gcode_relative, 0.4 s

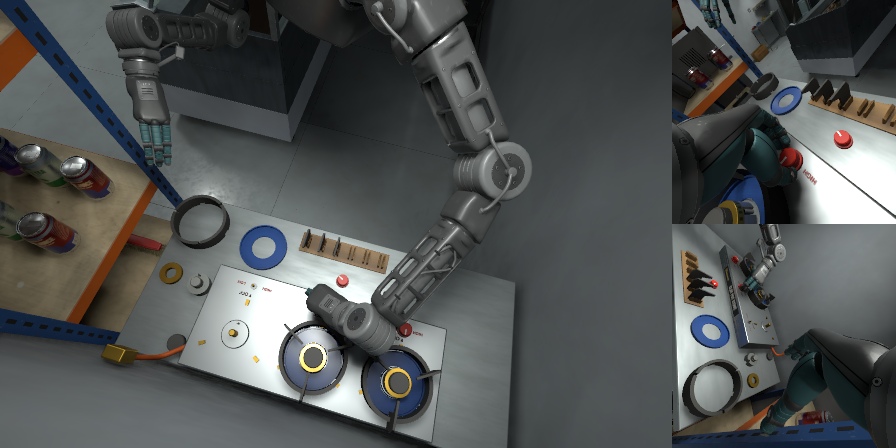R 437 -45 295, 41 2 -91, 30 94 15, 96, tips 15 -12 123, 21 106 124, 4 106 125, -13 107 122. L 386 455 105, 0 0 -100, -13 99 0, 37, tips 15 -21 124, 24 -73 125, 7 -73 125, -10 -40 66. Base. Camera 500 552 917, -31 -27 -91, -72 70 4

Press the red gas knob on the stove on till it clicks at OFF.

T2 G91 G1 X-0.2 Y0.3 Z-6.6 A0.0 B0.0 C0.0 S36.4
